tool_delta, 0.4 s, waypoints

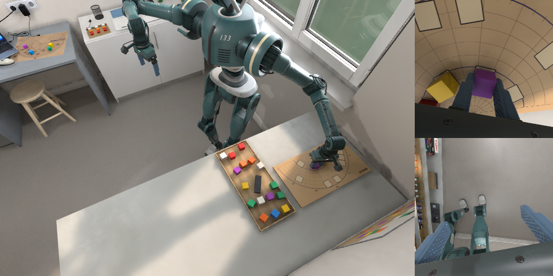R -307 695 880, 0 100 0, -72 0 70, 110. L 520 1011 490, 0 100 0, -100 0 -6, 29. Base. Camera 1050, -3 83 55, 100 3 0

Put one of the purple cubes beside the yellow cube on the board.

R500500500 L500500507500500500492 B500500500
